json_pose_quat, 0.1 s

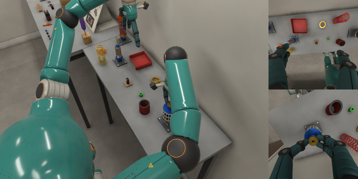R 515 60 143, 0 0 -100, 15 99 0, 18, tips 0 -20 145, 12 16 147, -12 15 146. L 476 384 274, 0 0 -100, 0 -100 0, 126, tips 0 75 145, 12 -74 147, -12 -74 147. Base. Camera 240 -401 826, 18 64 -75, 94 -34 -7
{"right": {"position": [0.515, 0.060, 0.143], "rotation": [0.001, 0.076, 0.997, 0.001], "gripper": 0.018, "thumb": [0.000, -0.020, 0.145], "index": [0.012, 0.016, 0.147], "middle": [-0.012, 0.015, 0.146]}, "left": {"position": [0.476, 0.384, 0.274], "rotation": [0.000, 1.000, 0.000, 0.000], "gripper": 0.126, "thumb": [0.000, 0.075, 0.145], "index": [0.012, -0.074, 0.147], "middle": [-0.012, -0.074, 0.147]}, "base": [0.000, 0.000, 0.000]}

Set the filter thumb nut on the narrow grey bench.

{"right": {"rotation": [0.001, -0.165, 0.986, 0.001], "gripper": 0.003, "thumb": [0.000, -0.006, 0.140], "index": [0.012, 0.006, 0.143], "middle": [-0.012, 0.006, 0.143]}}
